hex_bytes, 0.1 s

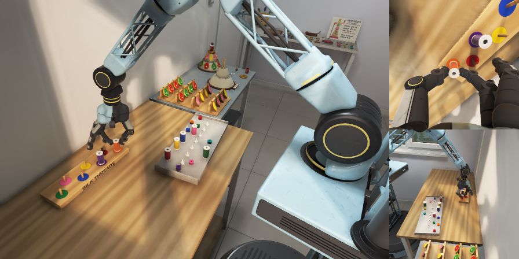R -275 640 794, -4 100 -1, -98 -4 -17, 19, tips 0 -23 175, 30 94 176, 0 20 178, -30 95 176. Camera 713, 4 58 81, 100 -6 0

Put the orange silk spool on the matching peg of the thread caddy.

7FF8037FC800800800F8A8007E580880080080080083D81F800800800
